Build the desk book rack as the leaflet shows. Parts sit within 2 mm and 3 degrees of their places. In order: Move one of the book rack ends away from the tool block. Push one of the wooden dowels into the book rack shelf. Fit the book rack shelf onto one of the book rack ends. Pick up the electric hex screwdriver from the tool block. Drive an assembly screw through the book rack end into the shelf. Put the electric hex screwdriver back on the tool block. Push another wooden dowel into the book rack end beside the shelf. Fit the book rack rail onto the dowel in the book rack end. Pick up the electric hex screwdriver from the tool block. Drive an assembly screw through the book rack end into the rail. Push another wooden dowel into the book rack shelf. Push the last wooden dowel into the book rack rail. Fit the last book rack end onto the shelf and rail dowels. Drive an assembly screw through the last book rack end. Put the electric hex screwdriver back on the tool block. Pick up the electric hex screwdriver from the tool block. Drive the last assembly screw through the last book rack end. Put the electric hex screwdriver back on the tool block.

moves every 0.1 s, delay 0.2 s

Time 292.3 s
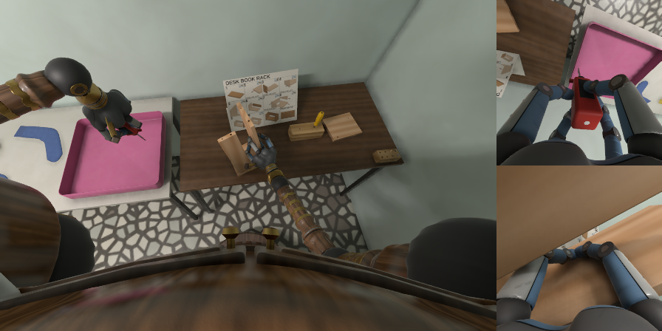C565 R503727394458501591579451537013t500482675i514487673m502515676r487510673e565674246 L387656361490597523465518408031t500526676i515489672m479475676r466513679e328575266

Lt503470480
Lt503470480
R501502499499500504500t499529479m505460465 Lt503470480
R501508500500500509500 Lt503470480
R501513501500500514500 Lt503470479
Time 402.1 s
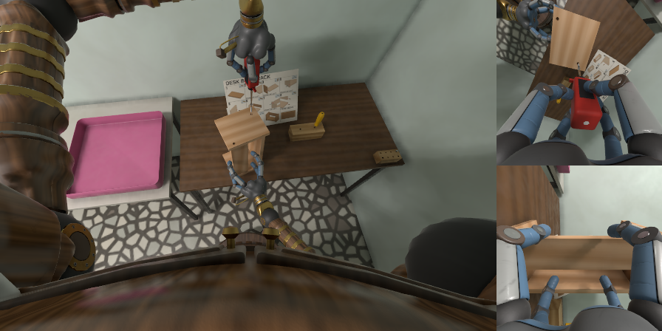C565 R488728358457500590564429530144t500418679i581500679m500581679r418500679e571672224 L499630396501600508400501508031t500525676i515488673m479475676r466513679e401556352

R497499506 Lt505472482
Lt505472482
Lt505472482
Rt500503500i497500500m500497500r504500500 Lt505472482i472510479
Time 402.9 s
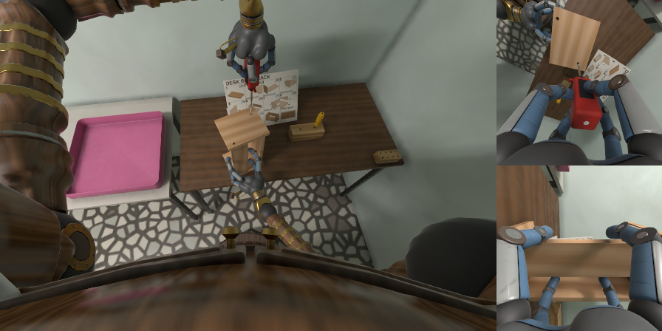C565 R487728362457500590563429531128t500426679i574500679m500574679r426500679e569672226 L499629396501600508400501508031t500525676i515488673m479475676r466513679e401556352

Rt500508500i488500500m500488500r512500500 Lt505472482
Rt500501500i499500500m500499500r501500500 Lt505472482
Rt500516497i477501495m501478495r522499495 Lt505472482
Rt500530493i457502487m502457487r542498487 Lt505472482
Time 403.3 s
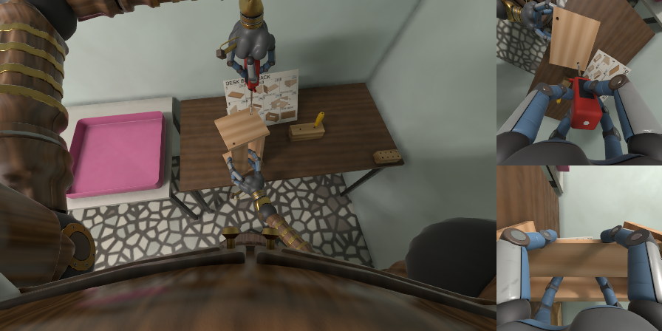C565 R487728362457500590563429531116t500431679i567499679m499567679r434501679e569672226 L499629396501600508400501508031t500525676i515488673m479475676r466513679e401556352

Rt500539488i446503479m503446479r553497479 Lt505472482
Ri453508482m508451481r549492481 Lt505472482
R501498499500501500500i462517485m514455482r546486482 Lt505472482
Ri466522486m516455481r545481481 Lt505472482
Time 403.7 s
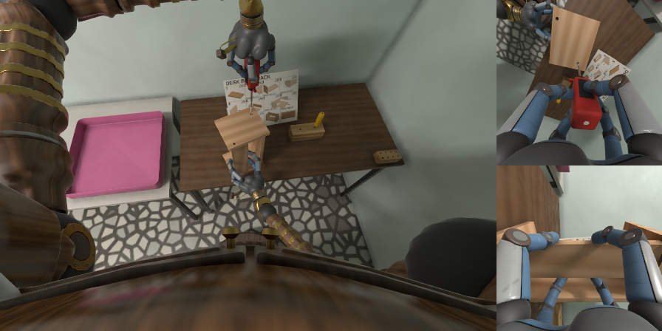C565 R487728361457500590564430531100t500438678i550487675m490557677r442510677e569672226 L499629396502600508400501508031t500525676i515488673m479475676r466513679e401556352

Ri466524486m517455481r545479481 Lt505472482
Ri466526486m518455481r545477481 Lt505472482
Ri466527485m519455481r545475480 Lt505472482
Ri465529485m520455481r545474480 Lt505472482
Ri465531485m521455481r545472480 Lt505472482
Ri465533485r545470480 L501498498t505472482
Rt499533490i465535484m522455481r545469479 Lt505472482
Ri465536483m523455480r545467478 Lt505472482
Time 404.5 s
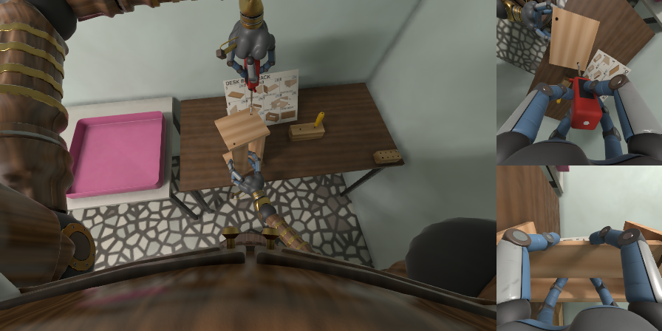C565 R487728361457500590564430531100t500438678i551487676m490557677r442510677e569672226 L499629396501600508400501508031t500525676i515488673m479475676r466513679e401556352

Lt505472482
Rt499533490m525455481 Lt505472482
L501501498t505472482
Rt499533490m526455480r545467479 L501506497500500501500t505472482
L501508497t505472482
Rt499533490i464537483m528455480 L501507498t505472482
L500507498501500500500t505472482
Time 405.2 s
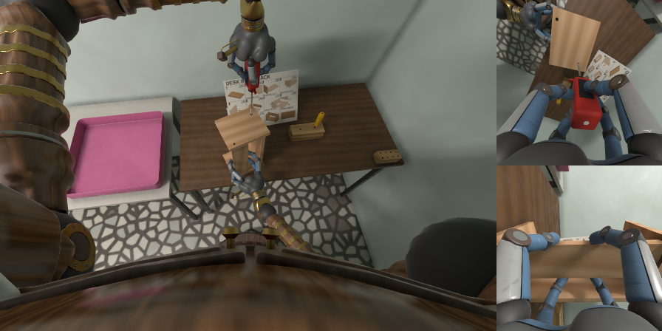C565 R487728361457500590565430531100t500438678i551487676m491557677r442510677e569672226 L499632395501600508400500508031t500525676i515488673m479475676r466513679e402557352

Rt499533490m529455479 L500507498t505472482
L500506498t505472482
Rt499533490m531455479 L501505498t505472482r556493455
Rt499533490 L501505499t505472482
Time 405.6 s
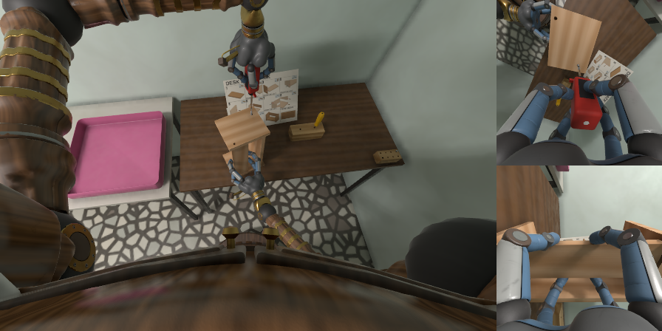C565 R487728361457500590565430531100t500438678i551487676m491557677r442510677e569672226 L499636395501600509400500508031t500525676i515488673m479475676r466513679e402559352

Rt499533489m532455478 L500504499t505472482
Rt499533489m533455478 L500502498t505472482
Rt499533489 L500501498t505472482
Rt499533489 Lt505472482
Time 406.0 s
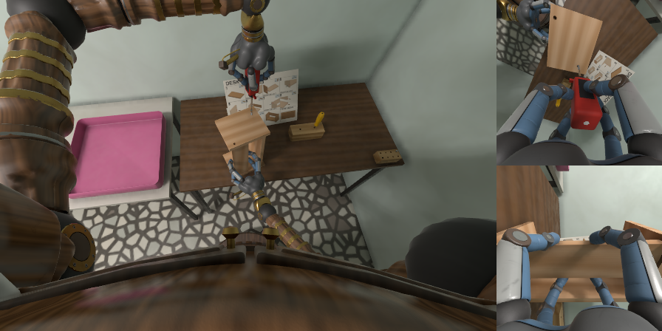C565 R487728361457500590565430531100t500438677i551487676m491557677r442510677e569672226 L499638395501600509400500508031t500525676i515488672m479475676r466513679e402561353

Rt499533489 Lt505472482
Rt499533489 Lt505472482m512539475
Rt498533489 Lt505472482i473510480r556492455
Rt498533489 Lt505472482
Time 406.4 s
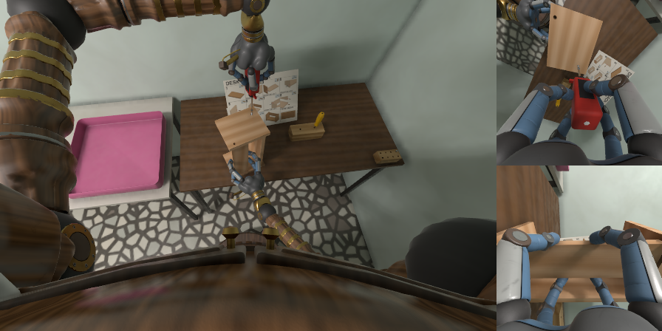C565 R487728362457500591565430531100t500438677i551487676m491557677r442510677e569672226 L500638396501600509400500508031t500525676i514488672m478475676r466513679e402561353

Rt498533489i465537483r546467478 Lt505472482
Rt498533489 Lt505472482
Rt498533489 Lt505472482i473511480m513539475
Rt498533489 Lt505472482
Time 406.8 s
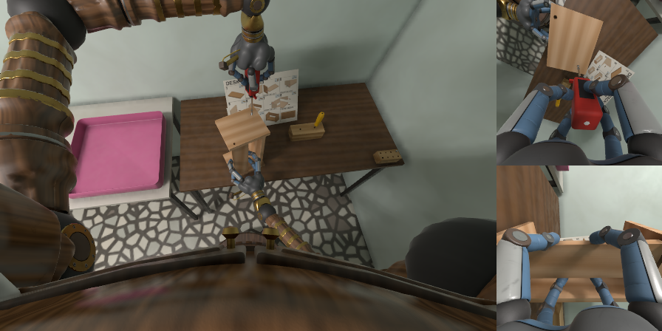C565 R487728361458500591565430531100t500438677i551487676m491557677r442510677e569672226 L500638396501600509400500507031t500525676i514488672m478475676r466513679e402561353

Rt498533489 Lt505472482
Rt498533489 Lt505472482
Rt498533489 Lt505472482r556491455
Rt498533489 Lt505472482
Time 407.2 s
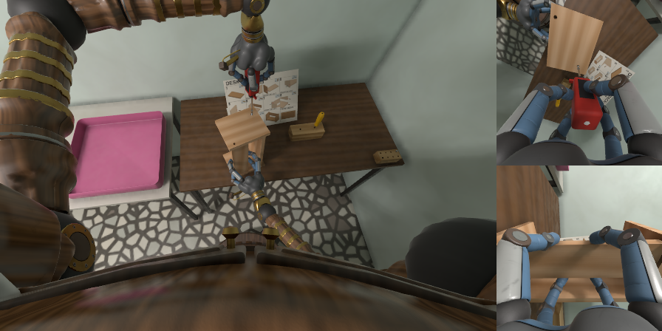C565 R487728361458500591565430531100t500438677i551487676m491557677r442510677e569672226 L499638396501600509400500507031t500525676i514488672m478475676r466513679e402561353

Rt498533489 Lt505472482
Rt498533489 Lt505472482
Rt498533489 Lt505472482
Rt498533489 Lt505472482
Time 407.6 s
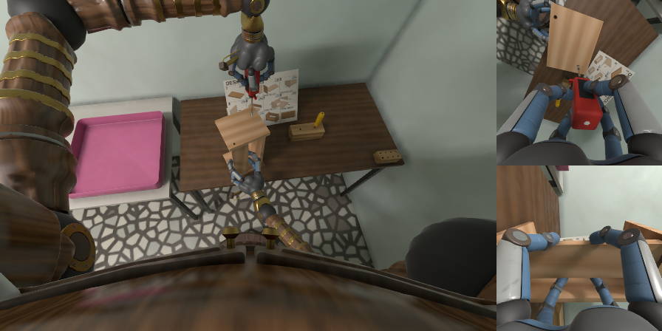C565 R487728361458500591565430531100t500438677i551487676m491557677r442510677e569672226 L499639395501600509400500507031t500525676i514488672m478475676r466513679e402561352

Rt498533489 Lt505472482
Rt498533489 Lt505472482m514539475
Rt498533489 Lt505472482i473512480
Rt498533489 Lt505472482
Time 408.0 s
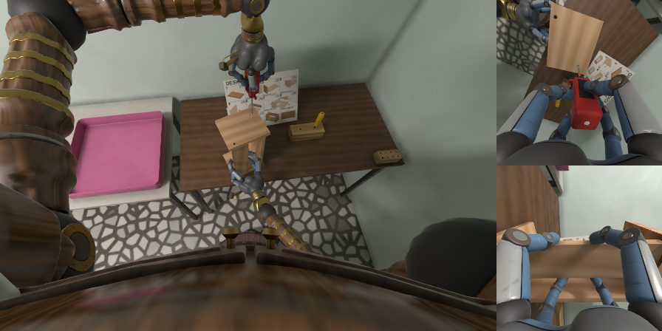C565 R487728361458500591565430531100t500438677i551487676m491557677r442510677e569672226 L499639395501600509400500507031t500525676i514488672m478475676r466513679e402561352

Rt498533489 Lt505472482
Rt498533489 Lt505472482
Rt498533489 Lt505472482
Rt498533489 Lt505472482
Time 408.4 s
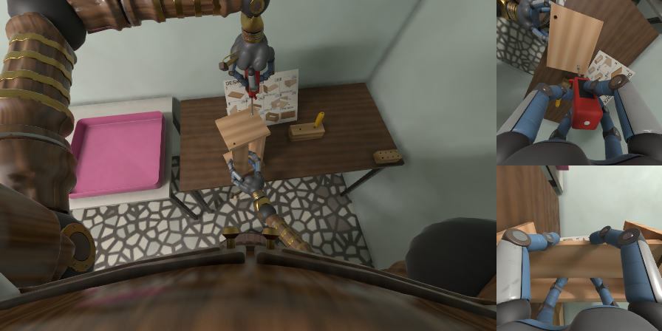C565 R487728361458500591565430530100t500438677i551487676m491557677r442510677e569672226 L499639395501600509400500507031t500525676i514488672m478475676r466513679e401561352

Rt498533489 Lt505472482
Rt498533489 Lt505472482
Rt498533489 Lt505472482
Rt498533489 Lt505472482
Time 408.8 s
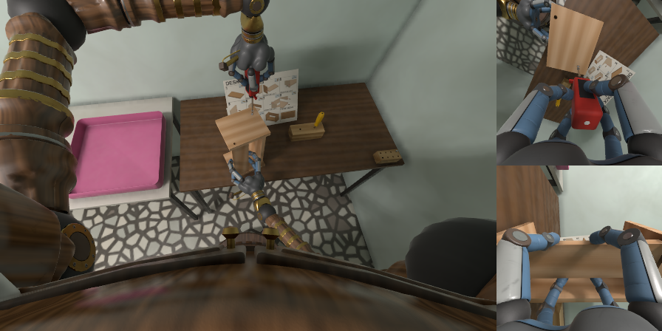C565 R487728361458500591565430530100t500438677i551487676m491557677r442510677e568672226 L500639395501600509400501507031t500525676i514488672m478475676r466513679e401561352

Rt498533489 Lt505472482r556490455
Rt498533489 Lt505472482
Rt498533489 Lt505472482
Rt498533489 Lt505472482
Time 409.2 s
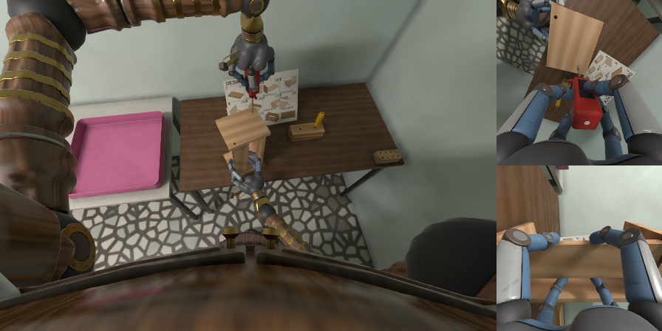C565 R487728361458500591565430530100t500438677i551487676m491557677r442510677e568672226 L500639395501600509400501507031t500525676i514488672m478475676r466513679e401561352

Rt498533489 Lt505472482
Rt498533489 Lt505472482i473513480
Rt498533489 Lt505472482
Rt498533489 L500500498t505472482
Rt498533489 L500503499t505472482
Rt498533489 L499505499t505472482
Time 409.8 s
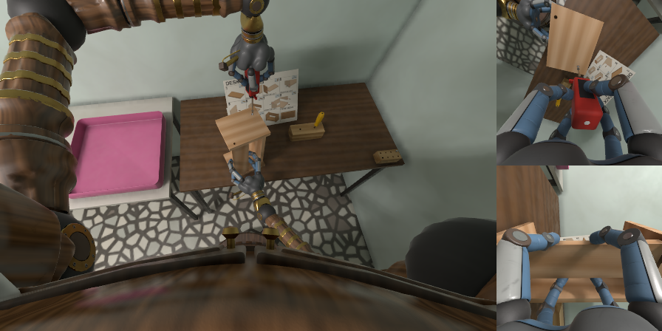C565 R487728361458500591565430530100t500438677i551487676m491557677r442510677e568672226 L500639395501600509400501507031t500525676i514488672m478475676r466513679e401562352

Rt498533489 L499507499t505472482m515539475
Rt498533489 L499508499500501501500t505472482
Rt498533489 Lt505472482
Rt498533489 L500509499t505472482i473514481
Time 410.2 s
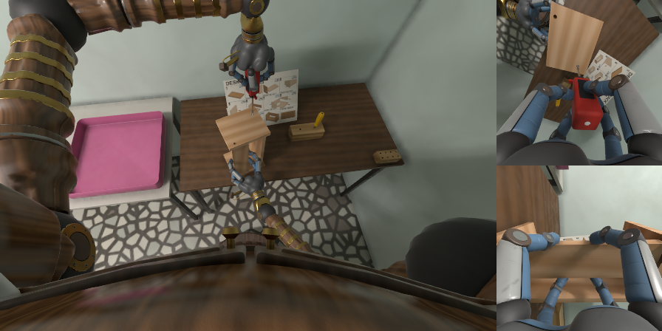C565 R487728362458500591565430530100t500438677i551487676m491557677r442510677e568672227 L500639396501600509400501507030t500525675i514488672m478475675r466513679e401562353

Rt498533489 Lt505472482
Rt498533489 Li470513476m523544468r553487464
Rt498533489 L499509498
Rt498533489
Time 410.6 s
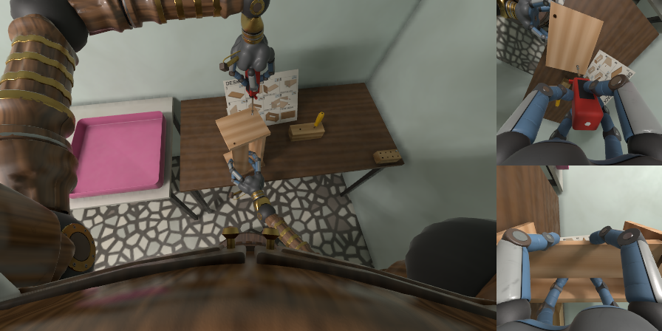C565 R487728362458500591565430530100t500438677i551487676m491557677r442510677e568672227 L500639396501600509400501507030t500525675i514487671m477475675r466513679e402562353

Rt498533489
Rt498533489 L500508498
Rt498533489 L500508499
Rt498533489 L500508499
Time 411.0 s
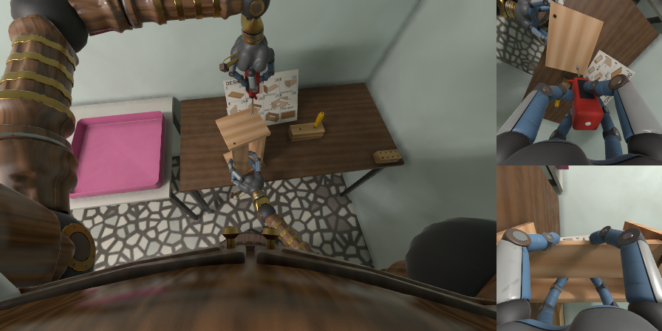C565 R487728362458500591565430530100t500438677i551487676m491557677r442510677e568672227 L500640396501600509400500507030t500525675i514487671m477475675r465513679e402562353

Rt498533489 L500508498
Rt498533489 L500508498
Rt498533489 L500508498
Rt498533489 L499508498
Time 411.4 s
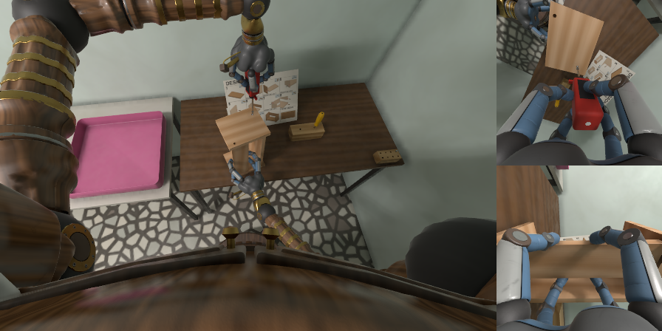C565 R487728362458500591565430530100t500438677i551487676m491557677r442510677e568672227 L500640397501600509400500507030t500525675i514487671m477475675r465513679e402563353

Rt498533489 L500508498
Rt498533489 L500508498
Rt498533489 L500508498
Rt498533489 L500508498
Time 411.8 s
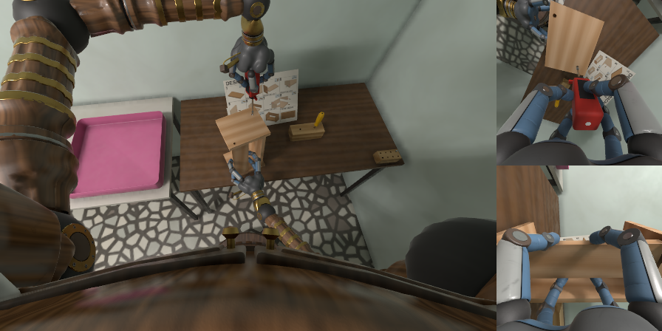C565 R487728362458500591565430530100t500438677i551487676m491557677r442510677e568672227 L500641396501600509400500506030t500525675i513487671m477475675r465514679e402563353

Rt498533489 L500508498
Rt498533489 L500508498
Rt498533489
Rt498533489
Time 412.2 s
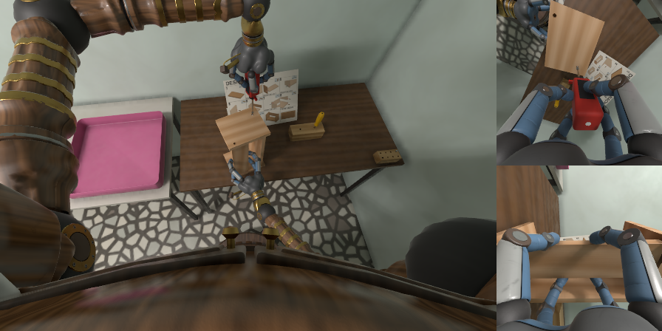C565 R487728362459500591565430530100t500438677i551487676m491557677r442510677e568672227 L500642396501600509400500506030t500525675i513487671m477475675r465514679e402564353

Rt498533489
Rt498533489 Lr554486463
Rt498533489
Rt498533489 L500505498
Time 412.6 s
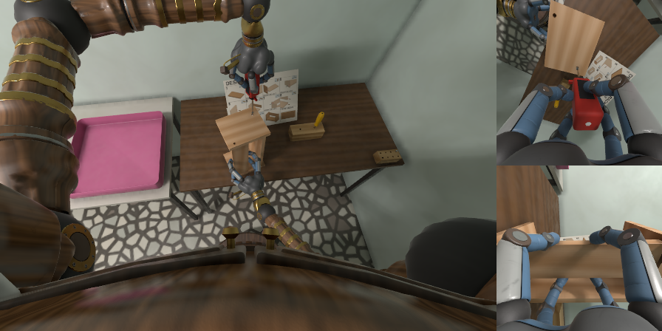C565 R487728362459500591565430530100t500438677i551487676m491557677r442510677e568672226 L500642396501600509400500506030t500525675i513487671m477475675r465514679e402564353

Rt498533489
Rt498533489
Rt498533489
Rt498533489
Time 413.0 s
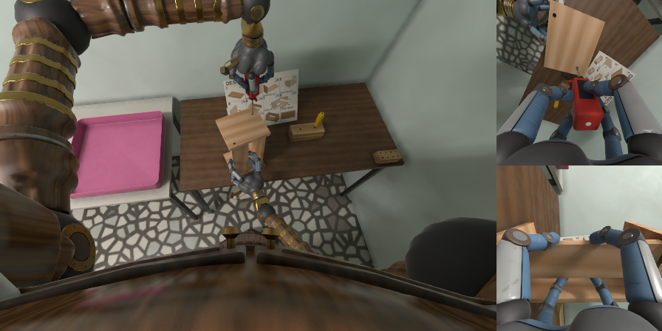C565 R487728362459500591565430530100t500438677i551487676m491557677r442510677e568672226 L500642396501600509400500506030t500525675i513486671m476475675r465514679e402564353

Rt498533489 Li471515477m525544468r554485463
Rt498533489
Rt498533489
Rt498533489
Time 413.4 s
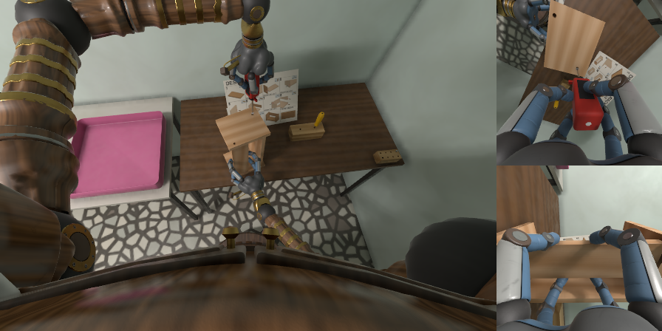C565 R487728362459500591565430530100t500438678i551487676m491557677r442510677e568672226 L500643396501600509400500505030t500525675i513486671m476475675r465514679e402564353

Rt498533489
Rt498533489
Rt498533489
Rt498533489
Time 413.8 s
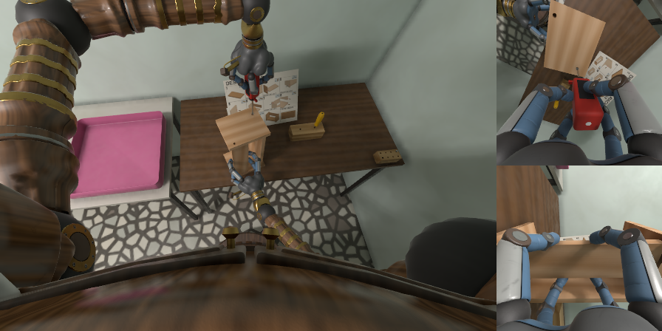C565 R487728362459500591565430530100t500438678i551487676m491557677r442510677e568672226 L500643396501600509400500505030t500525675i513486671m476475675r465514679e402564353

Rt498533489
Rt498533489 L501501498
Rt498533489 L501503498501504501500i472516477m526544468r554484462
Rt498533489 L502506497501504502500
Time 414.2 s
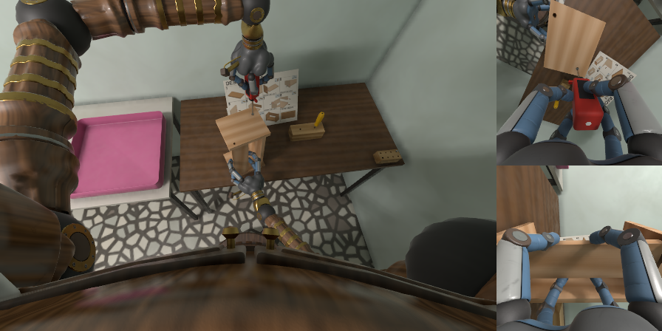C565 R487728362459500591565430530100t500438678i551487676m491557677r442510677e568672226 L500644396501600509400500506030t500525675i513486671m476475675r465514679e402565353

Rt498533489 L502507497501503502500
Rt498533489 L502507497
Rt498533489 L502508497500503502500
Rt498533489
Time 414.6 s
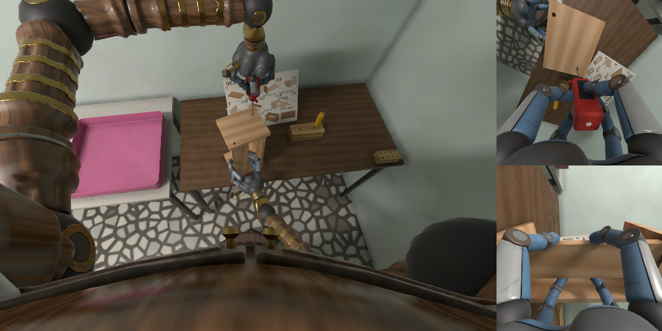C565 R487728362459500591565430530100t500438678i551487676m491557677r442510677e568672227 L500644396499599511400499506029t500524675i513486671m476475675r465514679e403565354

Rt498533489 L500508498i472514477m525544469r554486463
Rt498533489
Rt498533489 L500508498
Rt498533489 L500508498i474516479m528543469r554484463
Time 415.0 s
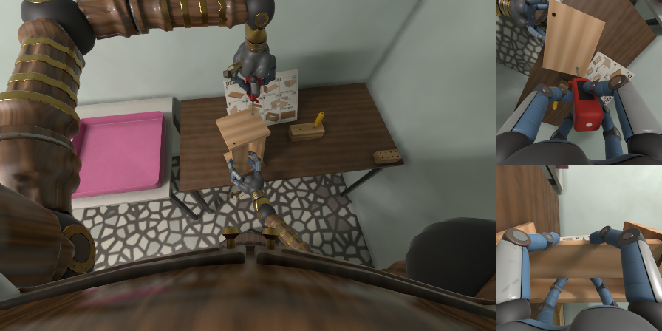C565 R487728362459500591565430530100t500438678i551487676m491557677r442510677e568672227 L500645396498599511400497505028t500523674i511484669m473475674r465515679e404564354

Rt498533489 L500508498
Rt498533489
Rt498533489 L500508498
Rt498533489
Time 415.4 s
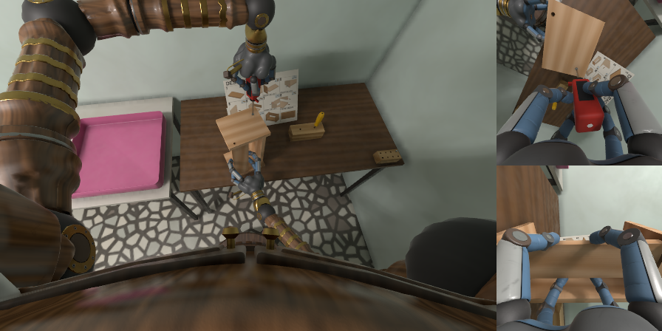C565 R487728362459500591565430529100t500438678i551487676m491557677r442510677e568672227 L500645396498599512400497505028t500523674i510484669m472475674r465515679e404565354

Rt498533489 L500508498
Rt498533489
Rt498533489 L500509497
Rt498533489
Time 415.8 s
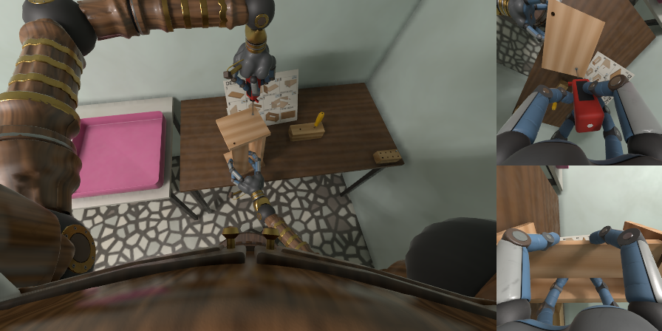C565 R487728362459500591565430529100t500438678i551487676m491557677r442510677e568672227 L500645396498599511400497505028t500523674i510484669m472475674r465515679e404565354

Rt498533489
Rt498533489 L500508498499504500500
Rt498533489 L501508498
Rt498533489 L500508498
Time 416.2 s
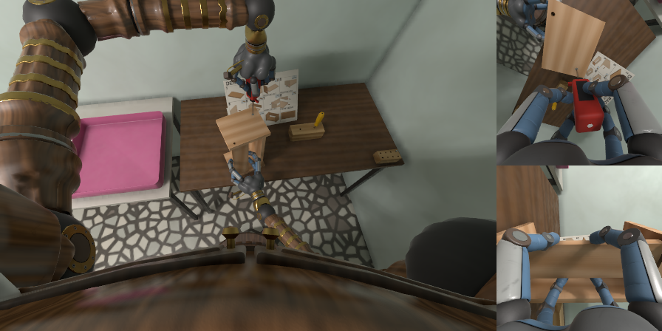C565 R487728362459500591565430529100t500438678i551487676m491557677r442510677e568672227 L500646396498599512400497505028t500523674i510484669m472475674r465515679e404565354

Rt498533489 L500508498
Rt498533489
Rt498533489
Rt498533489
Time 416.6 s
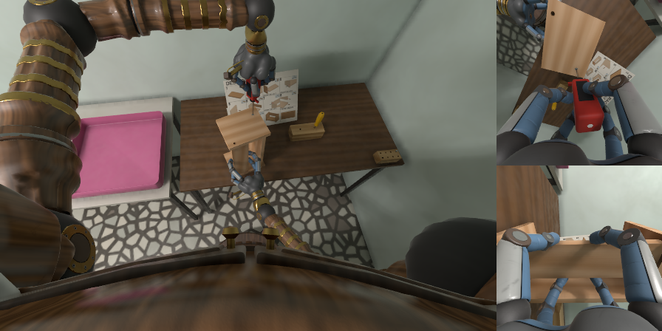C565 R487728362459500591565430529100t500438678i551487676m491557677r442510677e568672227 L500646396498599512400497505028t500523674i510483669m472475674r465516679e404565354

Rt498533489
Rt498533489
Rt498533489 L501507497499503500500
Rt498533489 L501507497499501500500
Rt498533489 L501507497499500500500
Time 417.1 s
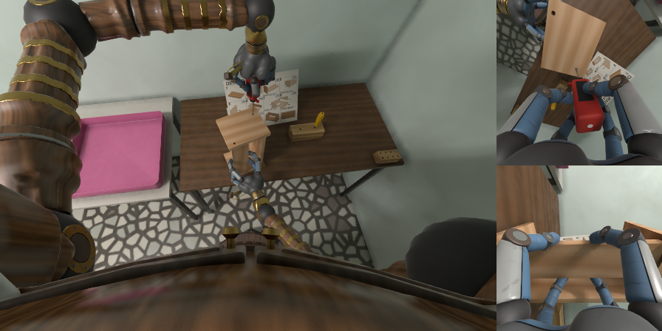C565 R487728362459500591565430529100t500438678i551487676m491557677r442510677e568672226 L501646396498599512400497503028t500523674i510483669m472475674r465516679e405565354

Rt498533489 L501507498499499500500
Rt498533489 L501508498499499500500
Rt498533489
Rt498533489
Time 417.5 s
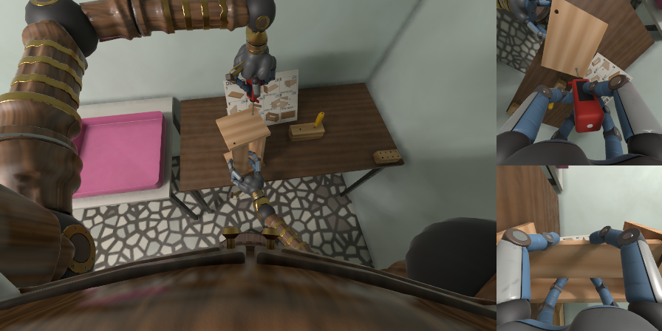C565 R487728362459500591565430529100t500438678i551487676m491557677r442510677e568672227 L501646396497599512400497498028t500523674i510484669m472475674r465515679e405566354

Rt498533489
Rt498533489
Rt498533489 L500508498499501500500
Rt498533489 L500508498499499500500
Rt498533489
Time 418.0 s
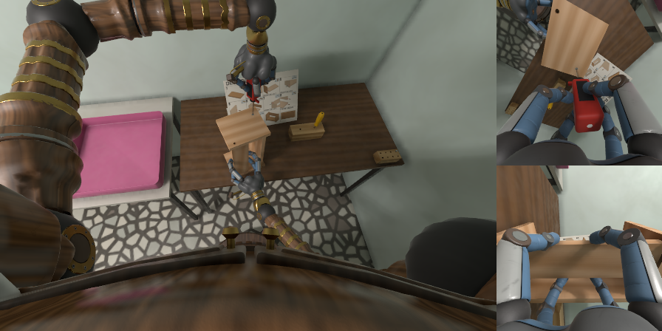C565 R487728362459500591565430529100t500438678i551487676m491557677r442510677e568672227 L501646396497599512400497497028t500523674i511484669m473475674r465515679e405566354

Rt498533489 L500508498499500500500
Rt498533489
Rt498533489
Rt498533489
Rt498533489 L499508498499500500500
Rt498533489 L500508498499499500500
Rt498533489
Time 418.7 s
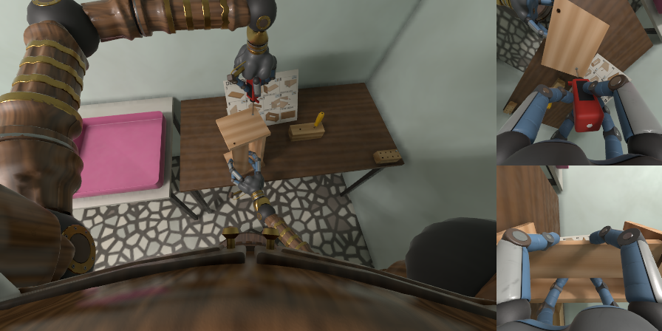C565 R487728362459500591565430530100t500438678i551487676m491557677r442510677e568672227 L501646396497599512400497495028t500523674i511484669m473475674r465515679e405566354

Rt498533489
Rt498533489
Rt498533489
Rt498533489
Rt498533489 L499508498499500500500
Rt498533489 L499508498499499500500
Rt498533489
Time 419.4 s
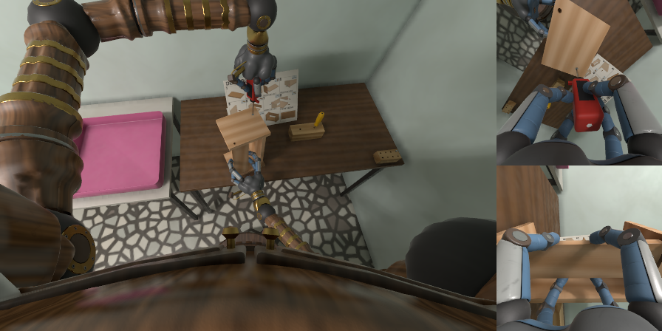C565 R487728362459500591565430530100t500438678i551487676m491557677r442510677e568672227 L501646396497599512400498493028t500523674i511485670m474475675r465514679e405566354

Rt498533489
Rt498533489
Rt498533489
Rt498533489
Rt498533489 L500506498
Rt498533489 L499503499
Rt498533489 L499499499
Rt498533489 L500495498
